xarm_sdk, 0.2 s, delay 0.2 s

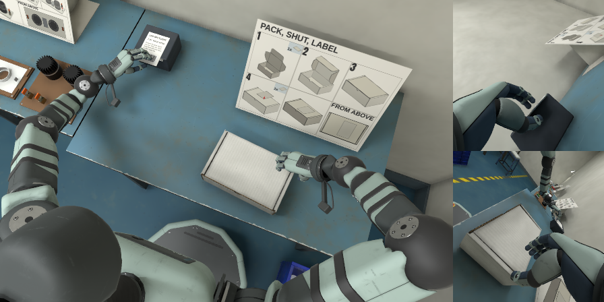R 423 -213 932, 1 0 -100, 15 99 1, 46, tips 13 12 104, 18 72 105, 3 71 105, -10 71 103. L 629 338 875, 67 -44 -60, -51 32 -80, 23, tips 13 -22 104, 20 -58 106, 5 -57 105, -8 -34 55. Base. Camera 173 -127 1777, 28 11 -95, 36 -93 -1
right.set_servo_cartesian([423.2, -212.9, 932.4, 179.7, 0.7, 171.3])
right.set_gripper_position(490)
right.move_thumb(13.0, 12.0, 104.5)
right.move_index(17.5, 71.5, 105.2)
right.move_middle(3.2, 70.7, 105.2)
right.move_ring(-10.5, 71.3, 102.6)
left.set_servo_cartesian([629.4, 338.5, 875.1, -126.8, -0.3, -122.7])
left.set_gripper_position(248)
left.move_thumb(12.9, -21.7, 104.2)
left.move_index(19.9, -58.4, 105.5)
left.move_middle(5.2, -57.1, 105.2)
left.move_ring(-8.3, -33.6, 55.4)
base.move(0.0, 0.0, 0.0)

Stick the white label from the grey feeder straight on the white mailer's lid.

right.set_servo_cartesian([424.0, -213.1, 931.9, 179.7, 0.7, 171.3])
right.set_gripper_position(371)
right.move_thumb(13.0, 16.4, 104.5)
right.move_index(17.5, 64.2, 105.4)
right.move_middle(3.2, 64.1, 105.2)
right.move_ring(-10.4, 63.6, 102.6)
left.set_servo_cartesian([637.7, 339.7, 872.5, -126.1, -0.2, -122.6])
left.set_gripper_position(256)
left.move_thumb(13.0, -21.0, 104.0)
left.move_index(19.9, -57.7, 105.8)
left.move_middle(5.2, -57.8, 105.1)
left.move_ring(-8.3, -33.6, 54.9)
base.move(-0.2, -0.3, 0.0)
